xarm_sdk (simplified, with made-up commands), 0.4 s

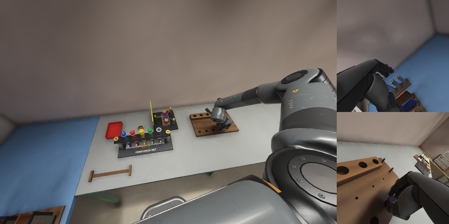R 464 -521 47, -2 -4 -100, 12 -99 4, 16, tips 16 33 123, 25 65 124, 6 67 124, -13 40 61. L 348 601 356, 0 1 -100, -23 -97 -1, 96, tips 17 13 122, 29 -106 123, 6 -107 125, -18 -107 121. Base. Head -17 48. Camera 127 -25 720, 64 -20 -74, -30 -95 0
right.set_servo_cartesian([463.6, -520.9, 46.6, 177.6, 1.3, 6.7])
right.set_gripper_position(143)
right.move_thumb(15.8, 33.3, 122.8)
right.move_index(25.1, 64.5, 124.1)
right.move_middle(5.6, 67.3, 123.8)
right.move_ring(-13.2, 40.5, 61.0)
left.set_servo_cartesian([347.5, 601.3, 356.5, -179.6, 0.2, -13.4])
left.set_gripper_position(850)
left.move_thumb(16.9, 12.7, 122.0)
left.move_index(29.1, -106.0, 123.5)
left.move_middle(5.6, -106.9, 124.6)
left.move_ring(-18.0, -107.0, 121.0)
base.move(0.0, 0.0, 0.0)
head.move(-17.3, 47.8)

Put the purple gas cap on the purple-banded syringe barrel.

right.set_servo_cartesian([487.4, -483.3, 137.7, 178.0, 1.6, 15.7])
right.set_gripper_position(11)
right.move_thumb(20.1, 63.0, 109.8)
right.move_index(24.2, 50.3, 119.5)
right.move_middle(5.6, 52.6, 118.2)
right.move_ring(-13.3, 41.5, 57.1)
left.set_servo_cartesian([346.3, 602.5, 356.1, -179.7, 0.1, -13.4])
